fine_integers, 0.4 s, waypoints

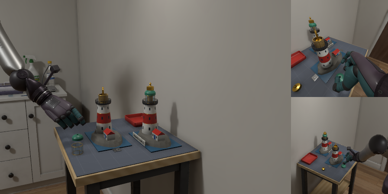R 526 38 60, 55 26 -79, 43 -90 0, 30, tips 16 16 107, 16 78 108, 6 43 74, -10 39 68, -21 39 61. Base. Camera 470 -853 346, 31 92 -22, 95 -32 1
52629,3784,6017,-27740,-6257,-9494,2983,1606,1569,10717,1586,7778,10790,601,4326,7379,-978,3897,6779,-2106,3904,6064,0,0,0

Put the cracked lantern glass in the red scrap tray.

58986,1946,22373,-25656,-9020,-10085,2985,1557,1494,10724,1576,7762,10784,603,4327,7390,-977,3998,6653,-2095,3901,5993,-14,-2,2
